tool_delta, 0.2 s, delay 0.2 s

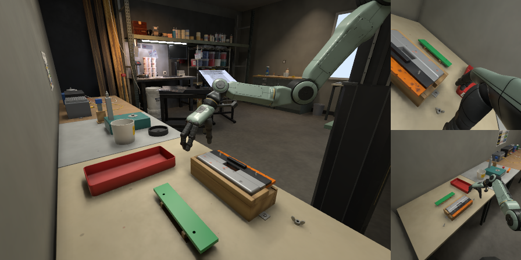R 13 315 701, -8 99 -7, -72 -11 -68, 115, tips 20 -12 148, 30 125 149, 8 121 150, -14 48 80. Base. Camera 395, 0 34 94, 100 0 0

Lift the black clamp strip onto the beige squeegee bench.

R501502486500500500489t500510501i500492501m500497501r500500500 B500500500
